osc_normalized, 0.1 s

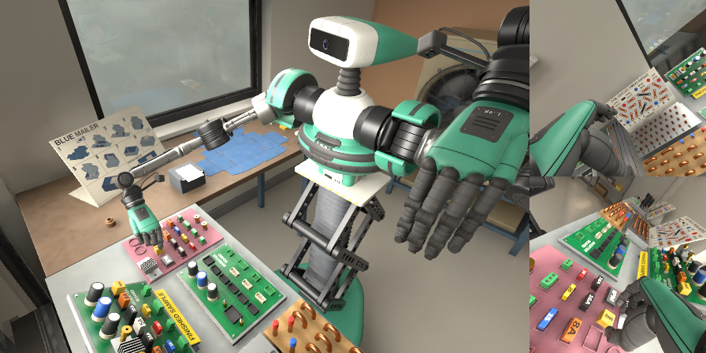R 568 -284 52, 0 1 -100, 6 100 1, 22, tips 15 21 124, 15 73 125, 6 43 74, -10 41 66, -22 39 60. L 439 388 539, 0 0 -100, -100 0 0, 96, tips 15 12 123, 21 -106 124, 4 -106 125, -13 -107 122, -28 -104 102. Base. Camera 775 449 783, -56 -60 -57, -73 69 0

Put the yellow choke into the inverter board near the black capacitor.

[0.000, 0.000, 0.000, 0.000, 0.000, 0.000, 0.54, 0.000, 0.000, 0.000, 0.000, 0.000, 0.000, 0.000, 0.000, 0.000, 0.000, 0.000, 0.000, 0.000, 0.000, 0.000, 0.000, 0.000, 0.000, 0.000, 0.000, 0.000, -1.00, 0.000, 0.000, 0.000, 0.000, 0.000, 0.000, 0.000, 0.000, 0.000, 0.000, 0.000, 0.000, 0.000, 0.000, 0.000, 0.000, 0.000, 0.000]
